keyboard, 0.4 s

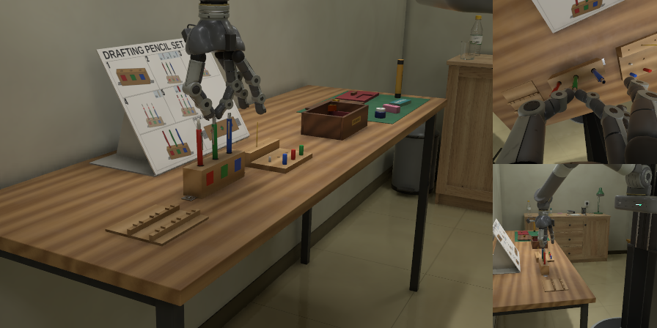R -62 251 1226, 0 100 1, 80 0 60, 0, tips 0 -13 175, 30 96 176, 0 10 178, -30 95 176. Base. Camera 417, 0 29 96, 100 -1 0

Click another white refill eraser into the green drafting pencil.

> r4
